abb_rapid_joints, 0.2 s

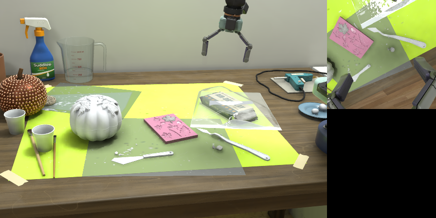R joints -71 15 4 111 1 50 -85, 96 342 226, 1 7 -100, -37 -93 -7, 92. Camera -821 682 524, 89 -18 -42, -18 -98 4
MoveAbsJ [-70.9,15.3,4.1,110.8,1.3,49.9,-84.5], vmax, fine, tool0;
g_MoveTo 92.0;

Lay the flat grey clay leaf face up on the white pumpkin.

MoveAbsJ [-65.5,19.8,9.3,110.8,2.4,43.8,-64.5], vmax, fine, tool0;
